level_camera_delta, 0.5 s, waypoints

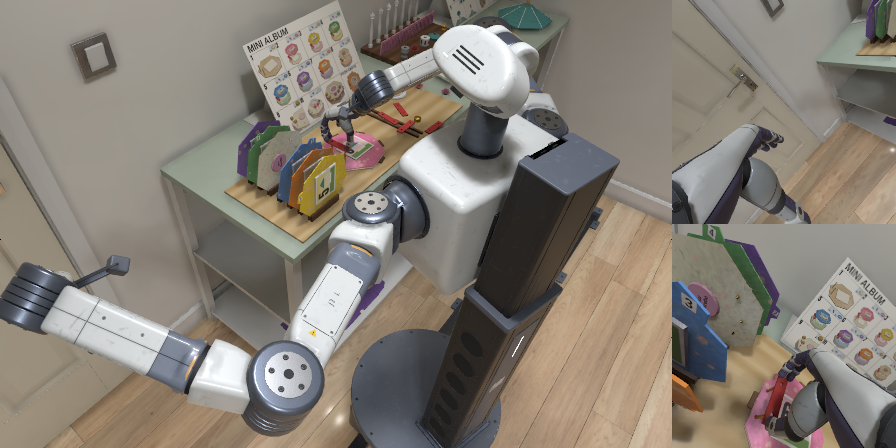R 17 837 1120, 0 100 0, -76 0 65, 57, tips 15 9 124, 24 80 125, 6 83 125, -10 43 56, -22 42 51. L -410 702 447, 0 100 0, 58 0 -81, 96, tips 15 12 123, 21 -106 124, 4 -106 125, -13 -107 122, -28 -104 102. Base. Camera 925, 1 72 69, 100 -1 0

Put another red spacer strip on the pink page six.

R499545501496502503485t501515499i500494499m500493499r500499500l501500500 L500500500 B500500500
